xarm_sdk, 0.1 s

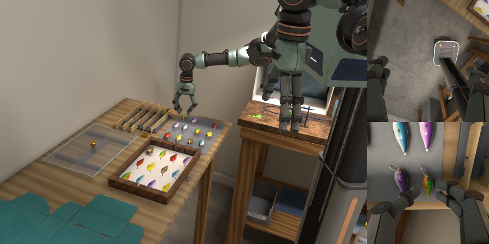R 402 -519 44, -1 0 -100, 90 -43 -1, 25, tips 0 -21 145, 12 20 146, -12 21 147. L 314 326 461, 0 0 -100, 0 -100 0, 126, tips 0 75 145, 12 -74 147, -12 -74 147. Base. Camera 588 967 763, -11 -88 -46, -99 9 7
right.set_servo_cartesian([401.5, -518.7, 43.6, -179.6, 0.2, 64.5])
right.set_gripper_position(166)
right.move_thumb(0.0, -21.3, 145.3)
right.move_index(11.5, 20.1, 146.4)
right.move_middle(-11.5, 20.7, 146.8)
left.set_servo_cartesian([314.3, 325.8, 460.7, -180.0, 0.1, 0.0])
left.set_gripper_position(850)
left.move_thumb(0.0, 75.1, 145.4)
left.move_index(11.5, -74.1, 146.5)
left.move_middle(-11.5, -74.1, 146.5)
base.move(0.0, 0.0, 0.0)

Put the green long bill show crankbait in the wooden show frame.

right.set_servo_cartesian([399.7, -519.5, 32.7, -179.8, 0.2, 66.5])
right.move_index(11.5, 20.2, 146.4)
right.move_middle(-11.5, 20.8, 146.8)
left.set_servo_cartesian([314.0, 325.7, 460.8, -180.0, 0.1, 0.0])
base.move(0.0, 0.1, 0.0)
